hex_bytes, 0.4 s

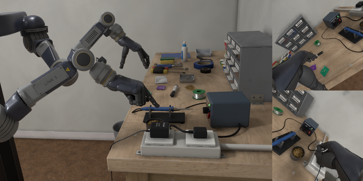R -13 354 801, 21 98 0, 98 -21 -5, 0, tips 33 78 95, 28 106 124, 5 40 64, -10 37 59, -22 38 54. L -31 312 1211, 0 100 0, -98 0 19, 96, tips 15 12 123, 21 -106 124, 4 -106 125, -13 -107 122, -28 -104 102. Camera 461, -2 34 94, 100 7 0

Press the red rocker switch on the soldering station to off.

9EEB8DA7C73E806779FFF8008008008008008008008008008008008008008008007FB800800800800800000800800800800800800800800800800800800800800800
